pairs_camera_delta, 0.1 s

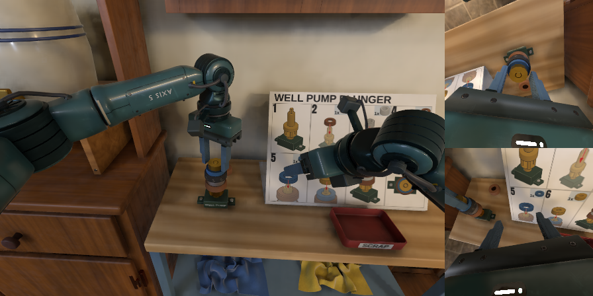R 178 41 450, -21 23 95, 95 -17 25, 70. L -17 33 510, 0 84 55, -83 -31 47, 46. Base. Camera 442, 0 -84 -54

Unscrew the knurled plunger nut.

R: position x=+0 y=+0 z=+0 | L: position x=+0 y=+0 z=+0 rotation rx=+0.0 ry=+10.0 rz=+6.3 | base forward=+0 left=+0 turn_left=+0.0
